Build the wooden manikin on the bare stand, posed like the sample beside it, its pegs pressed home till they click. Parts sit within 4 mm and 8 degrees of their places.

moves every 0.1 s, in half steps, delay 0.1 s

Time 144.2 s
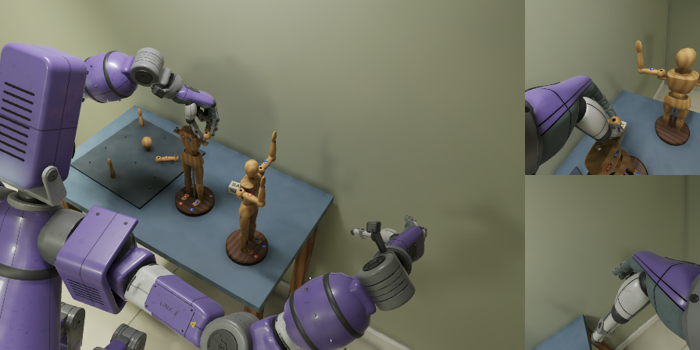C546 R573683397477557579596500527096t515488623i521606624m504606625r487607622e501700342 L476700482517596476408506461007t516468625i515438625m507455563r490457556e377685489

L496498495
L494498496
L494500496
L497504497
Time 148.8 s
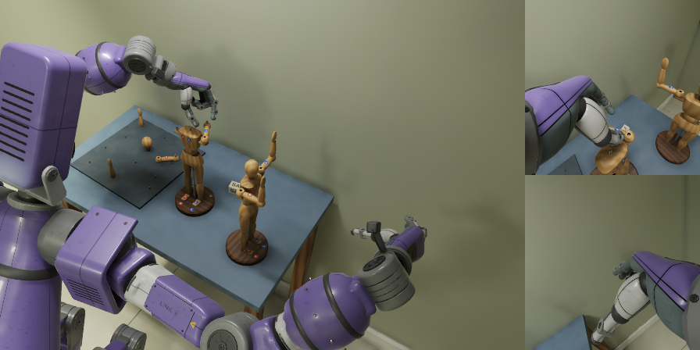C546 R573683397477557579596500527096t515488623i521606624m504606625r487607622e501700342 L474693490530587461418503442020t515478625i515428625m506457574r490460566e372688491

L496558544477500487500
L499550534482500489500
L511528520
L523510511
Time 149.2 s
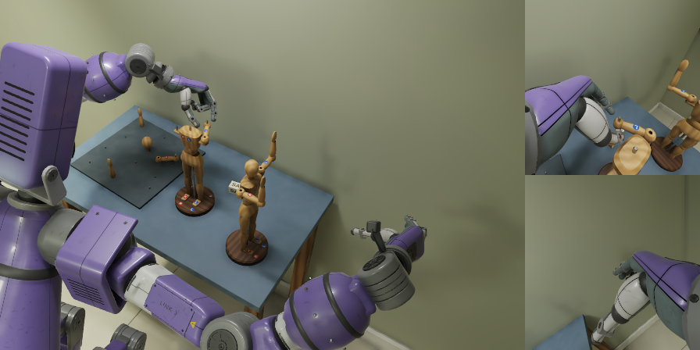C546 R573683397477557579596500527096t515488623i521606624m504606625r487607622e501700342 L474703498537577448418500442020t515478625i515428625m506457574r490460566e370700494

L531500504
L532500502500500500500
L533500497
L534500495
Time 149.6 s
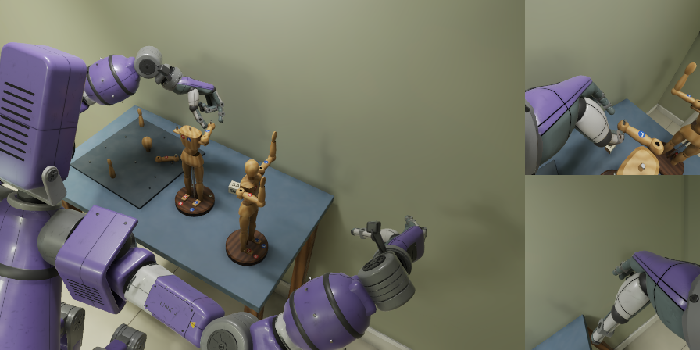C546 R573683397477557579596500527096t515488623i521606624m504606625r487607622e501700342 L480704499537576447418500443020t515478625i515428625m506457574r490460566e377698491

L533500491e523482486
L530500488e515474489
L526500485e513476489
L525500481e513478489
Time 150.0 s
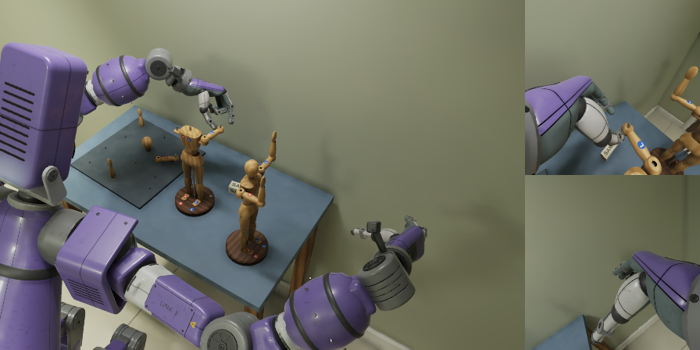C546 R573683397477557579596500527096t515488623i521606624m504606625r487607622e501700342 L486704497537577447418500443020t515478625i515428625m506457574r490460566e381695489

L524498477e511476490
L521498476e509478490
L518500473e506480492
L516500471e502480493
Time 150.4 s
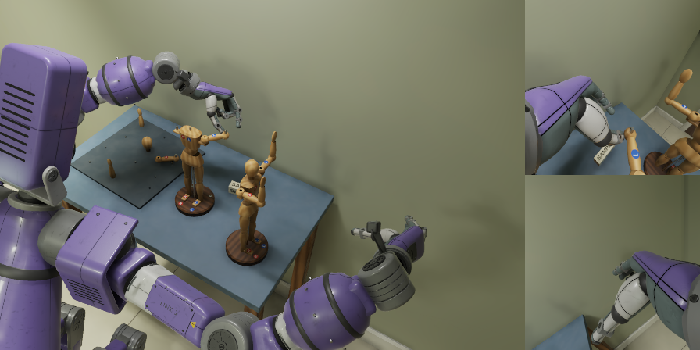C546 R573683397477557579596500527096t515488623i521606624m504606625r487607622e501700342 L491703493537577447418500442020t515478625i515428625m506457574r490460566e384690486

L511500471e501478496
L506502473e496484499
L502500476e496486499
L502500480e496490499
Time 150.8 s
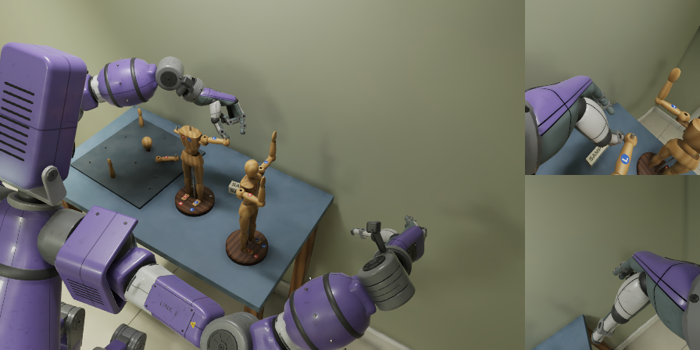C546 R573683397477557579596500527096t515488623i521606624m504606625r487607622e501700342 L494704486537577448418500442020t515478625i515428625m506457574r490460566e384685485

L501500485e497490499
L499500485
L498498488
L498500488
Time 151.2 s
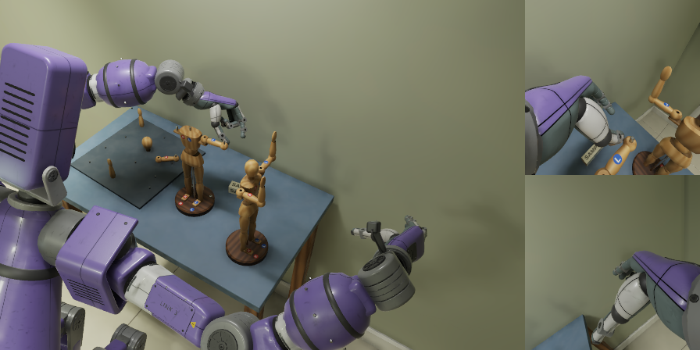C546 R573683397477557579596500527096t515488623i521606624m504606625r487607622e501700342 L494704483537577447418500442020t515478625i515428625m506457574r490460566e383684485

L499500492
L498500494
L499500496
hold
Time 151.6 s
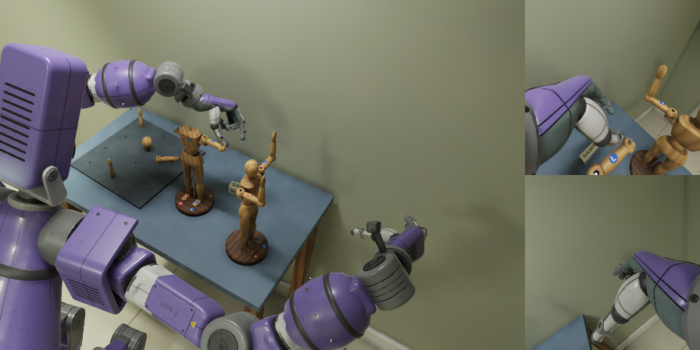C546 R573683397477557579596500527096t515488623i521606624m504606625r487607622e501700342 L494704481537577448418500442020t515478625i515428625m506457574r490460566e382683486

L501500502
L502496506
L497480505
L489466499503504501500e498476494
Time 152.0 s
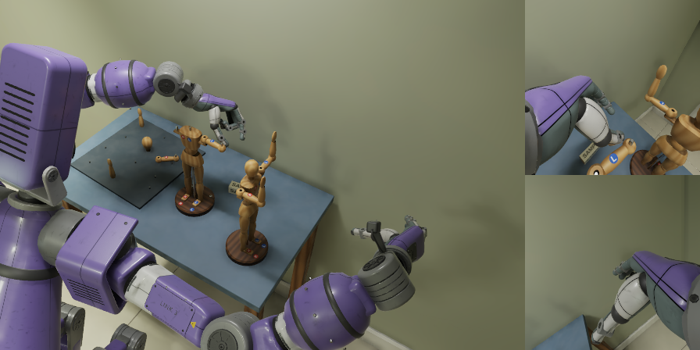C546 R573683397477557579596500527096t515488623i521606624m504606625r487607622e501700342 L494703482537577448418500442020t515478625i515428625m506457574r490460566e383684485

L467470496508512504500e480476503
L443484494510518505500e459484516
L422494493513526508500
L411498492518530509500
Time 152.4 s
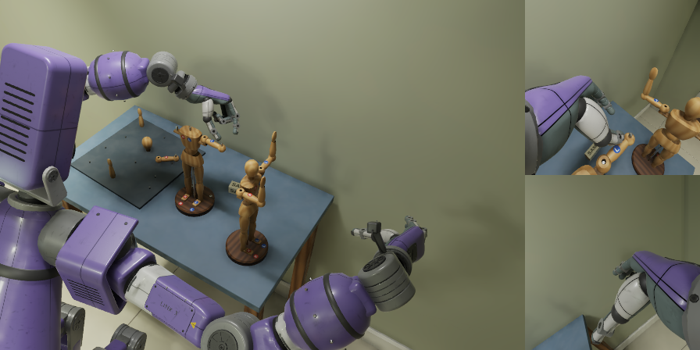C546 R573683397477557579596500527096t515488623i521606624m504606625r487607622e501700342 L485698481530580449413501451020t515478625i515428625m506457574r490460566e375679488

L421502491515528508500
L443502494510520505500
L471500495504512505500
hold
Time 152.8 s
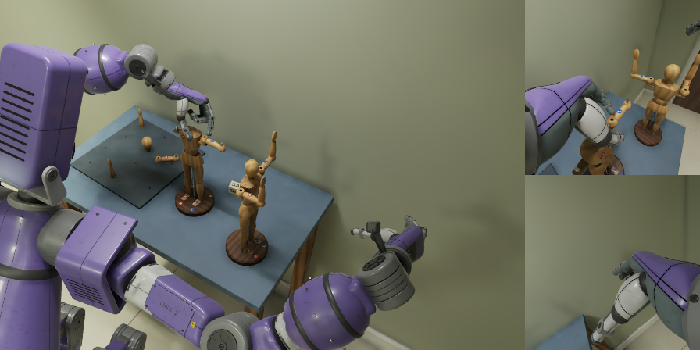C546 R573683397477557579596500527096t515488623i521606624m504606625r487607622e501700342 L470698479518586453406501466020t515478625i515428625m506457574r490460566e367680491

L500500500
L500502500500500500500
hold
hold
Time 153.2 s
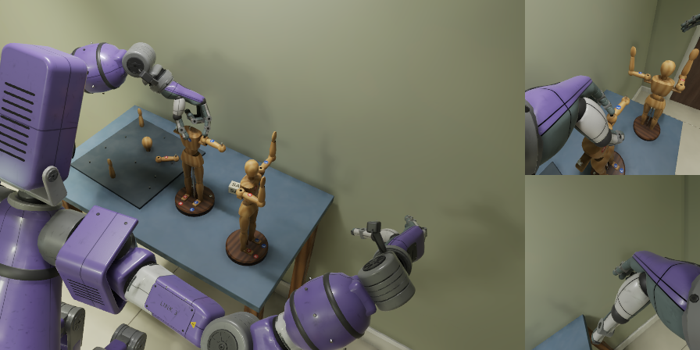C546 R573683397477557579596500527096t515488623i521606624m504606625r487607622e501700342 L469698479516587453406500467020t515478625i515428625m506457574r490460566e367680491

L521498493495496497500
L544496485490490495500
L565496474485486494500e543500483
L575498471480484492500e548498480
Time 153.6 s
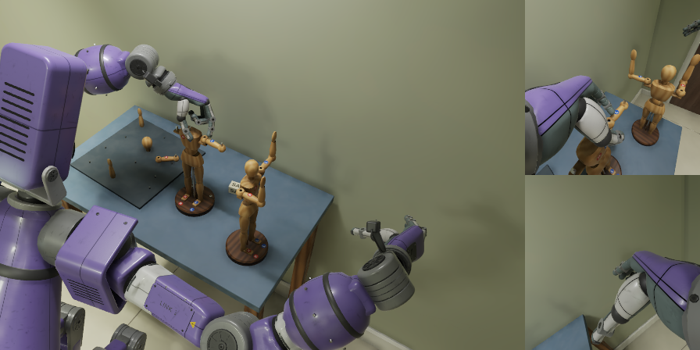C546 R573683397477557579596500527096t515488623i521606624m504606625r487607622e501700342 L474698478519584450407500464020t515478625i515428625m506457574r490460566e370680490

L567506473483486493500
L547516482488488496500
L523530492494494496500
L508536497
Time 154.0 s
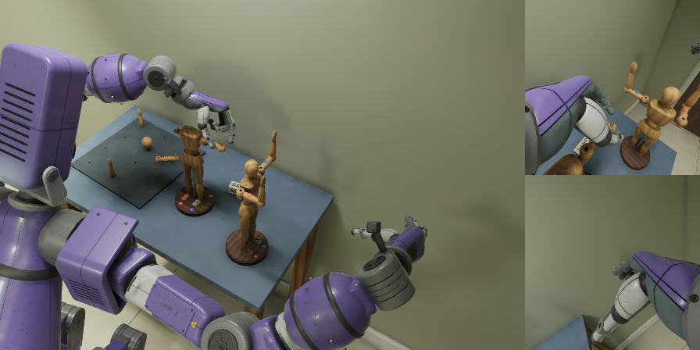C546 R573683397477557579596500527096t515488623i521606624m504606625r487607622e501700342 L488699472529577443411499455020t515478625i515428625m506457574r490460566e379682487

L505526503
L508510506
L508502506
L506500506e504490494
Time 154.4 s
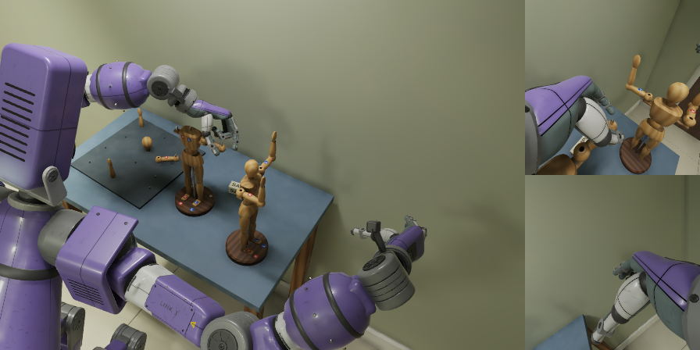C546 R573683397477557579596500527096t515488623i521606624m504606625r487607622e501700342 L490704473530576443411500455020t515478625i515428625m506457574r490460566e380684487

L506500504e506486494
L503498503e503486495
L503500503e501496497
L501498502
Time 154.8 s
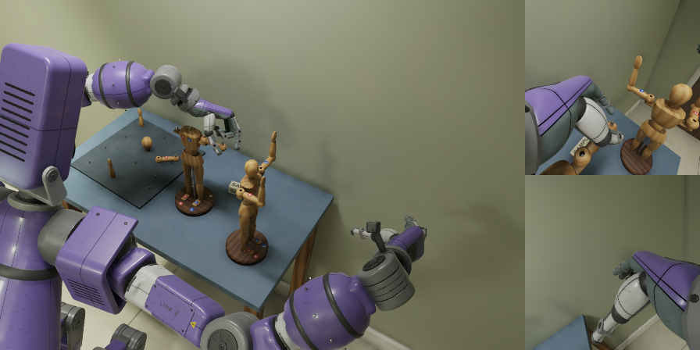C546 R573683397477557579596500527096t515488623i521606624m504606625r487607622e501700342 L490704473529577443411500455020t515478625i515428625m506457574r490460566e381682486

L497500499
L493496498
L485484501500504500500
L475468508500510500500
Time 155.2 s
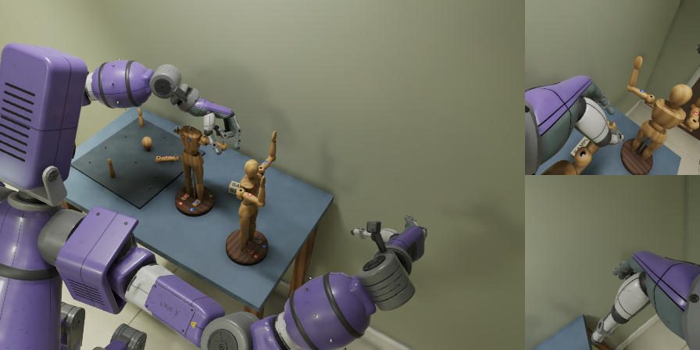C546 R573683397477557579596500527096t515488623i521606624m504606625r487607622e501700342 L490703473529577443411500455020t515478625i515428625m506457574r490460566e380682486

L459456516500516500500
L446454520500522500500
L434474524500526500500
L434502524500526500500e471518520
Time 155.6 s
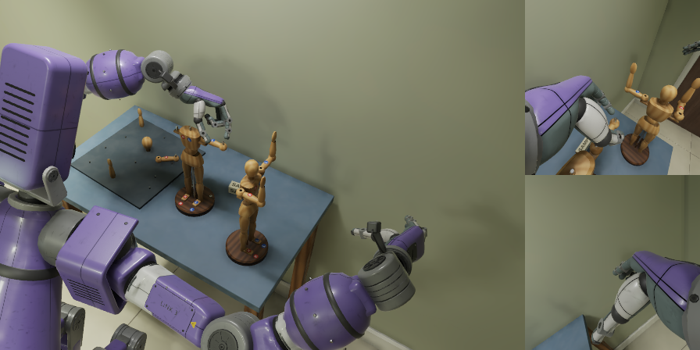C546 R573683397477557579596500527096t515488623i521606624m504606625r487607622e501700342 L482695476523577440407501464020t515478625i515428625m506457574r490460566e376682488

L448520522499522503500e474522515
L463522515499516503500e480520511
L481516506
L494506502500504500500
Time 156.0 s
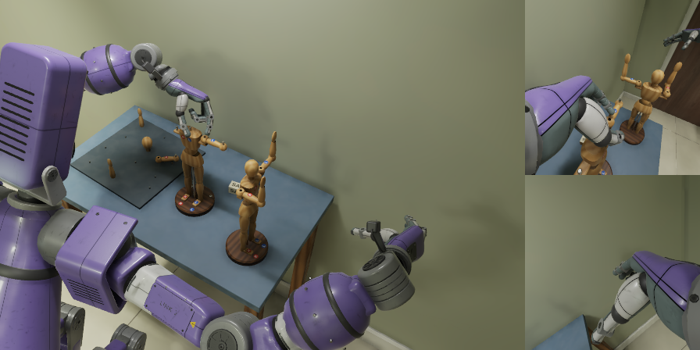C546 R573683397477557579596500527096t515488623i521606624m504606625r487607622e501700342 L469698480513577437402500480020t515478625i515428625m506457574r490460566e370686492

hold
L502500499500500500500
L504500499500498500500t500503500i500498500
L523496494500492500500t500508500i500492500
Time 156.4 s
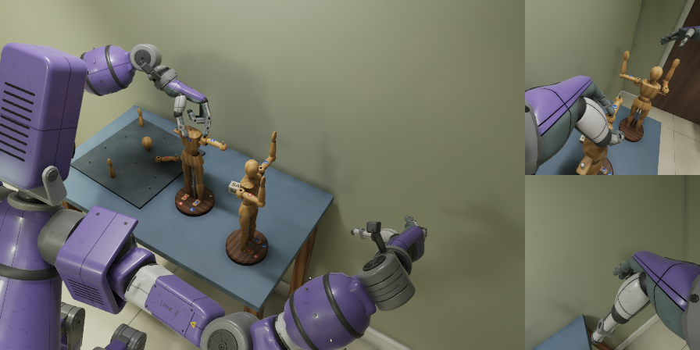C546 R573683397477557579596500527096t515488623i521606624m504606625r487607622e501700342 L469698480512577437402500481020t515478625i515428625m506457574r490460566e371687492

L547494488500484500500t500509500i500492500
L556498485500482500500t500506500
L552508486500482500500
L533526491
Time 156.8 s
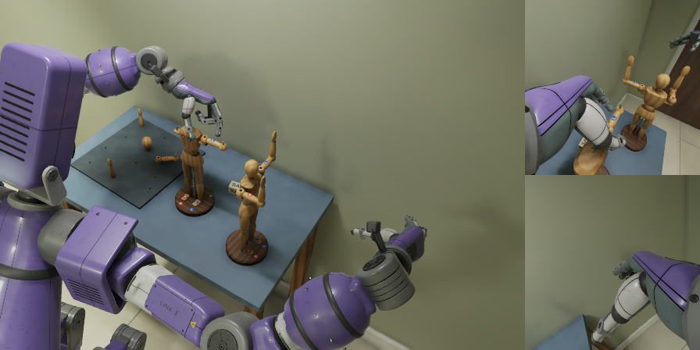C546 R573683397477557579596500527096t515488623i521606624m504606625r487607622e501700342 L477698478518576438404500472032t515486625i515421625m506457574r490460566e375685489

L511538496e499508504
L502528499500498500500e493506504
hold
L500502500
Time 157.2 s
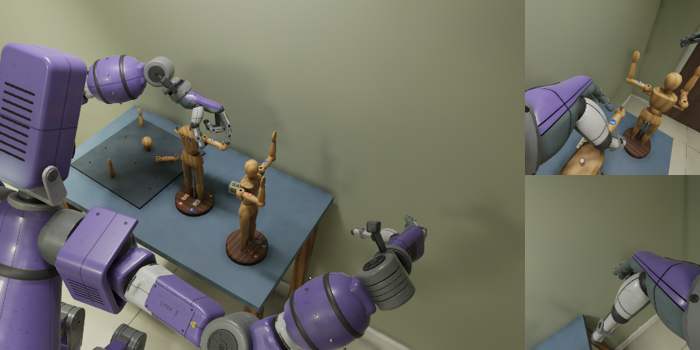C546 R573683397477557579596500527096t515488623i521606624m504606625r487607622e501700342 L482703477521576439405500467033t515486625i515420625m506457574r490460566e377686489

L500500500
L499500496
L499500490
L499500490
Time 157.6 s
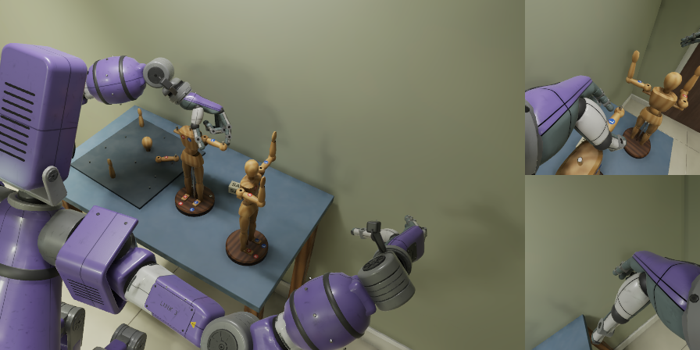C546 R573683397477557579596500527096t515488623i521606624m504606625r487607622e501700342 L482704476521576439406500467033t515486625i515420625m506457574r490460566e376686489

L497500492
L499500496
hold
L501500502
L499496504
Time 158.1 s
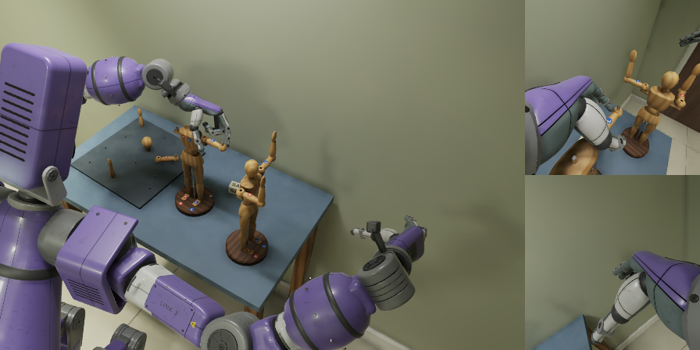C546 R573683397477557579596500527096t515488623i521606624m504606625r487607622e501700342 L481704475521577439406500467033t515486625i515420625m506457574r490460566e376686489

L497480505502500499500
L491466503504500501500
L468470505512500504500
L444484508519500506500
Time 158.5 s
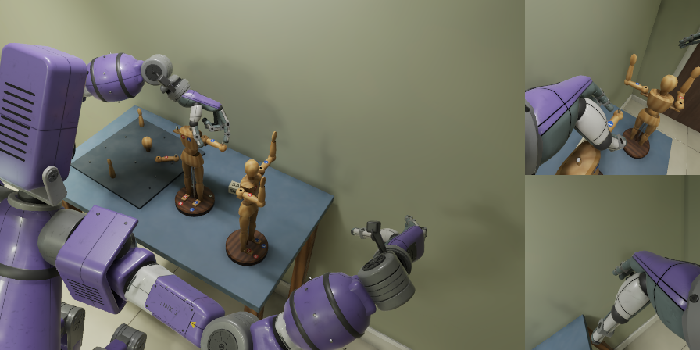C546 R573683397477557579596500527096t515488623i521606624m504606625r487607622e501700342 L481700476521577440406500467033t515486625i515420625m506457574r490460566e376684489

L436494511521500506500e442468511
L444498508519500506500
L470500504
L490500501
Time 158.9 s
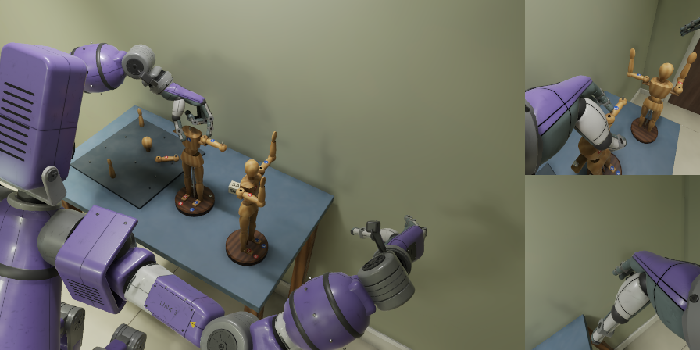C546 R573683397477557579596500527096t515488623i521606624m504606625r487607622e501700342 L468698478517586453406501467033t515486625i515420625m506457574r490460566e364677491

L498502501501502502500
hold
hold
L500502500
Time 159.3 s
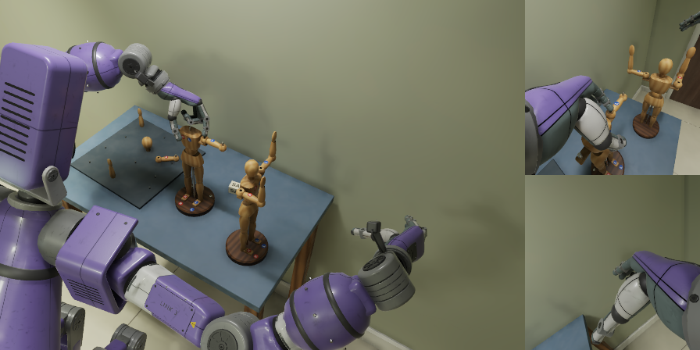C546 R573683397477557579596500527096t515488623i521606624m504606625r487607622e501700342 L467698478516587453405500467033t515486625i515420625m506457574r490460566e364677491

L501506502
L501510502
L501512502
L498514501
